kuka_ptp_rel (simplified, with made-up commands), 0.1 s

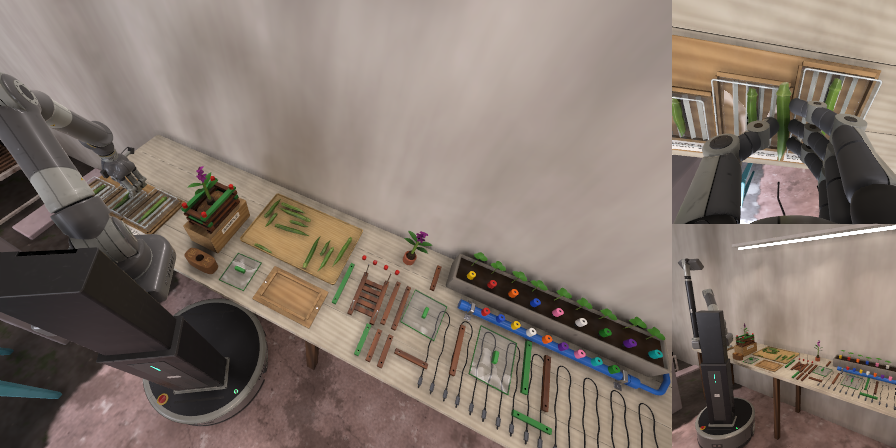R joints -36 43 -17 105 9 41 113, 556 207 106, 0 0 -100, -44 -90 0, 11, tips 0 -19 176, 30 15 178, 0 15 178, -30 15 178. Torso joints 837. Base. Camera -421 -517 1139, 57 -11 -81, -10 -99 6

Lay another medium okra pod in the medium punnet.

PTP_REL {A1 -0.41, A2 1.51, A3 0.33, A4 -0.75, A5 1.18, A6 -0.65, A7 1.59}
GRIP(0.0)
